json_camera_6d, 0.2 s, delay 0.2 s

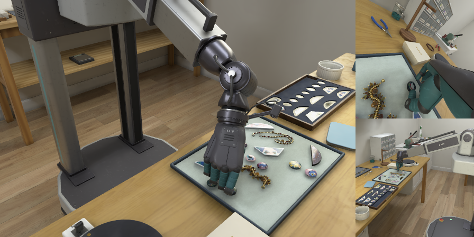R 110 148 646, -1 87 50, -29 48 -83, 14, tips 17 25 104, 17 71 105, 6 36 87, -9 32 78, -18 32 70. Base. Camera 1234, 0 -85 -53
{"arm": {"position": [0.110, 0.148, 0.646], "rotation": [0.958, 0.151, -0.243, -0.286, 0.477, -0.831], "gripper": 0.014, "thumb": [0.017, 0.025, 0.104], "index": [0.017, 0.071, 0.105], "middle": [0.006, 0.036, 0.087], "ring": [-0.009, 0.032, 0.078], "little": [-0.018, 0.032, 0.070]}, "base": [0.000, 0.000, 0.000]}

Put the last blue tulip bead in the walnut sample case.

{"arm": {"position": [0.109, 0.153, 0.649], "rotation": [0.958, 0.151, -0.242, -0.286, 0.476, -0.832], "gripper": 0.014, "thumb": [0.017, 0.025, 0.104], "index": [0.017, 0.071, 0.106], "middle": [0.006, 0.036, 0.087], "ring": [-0.009, 0.031, 0.078], "little": [-0.018, 0.032, 0.070]}, "base": [0.000, 0.000, 0.000]}
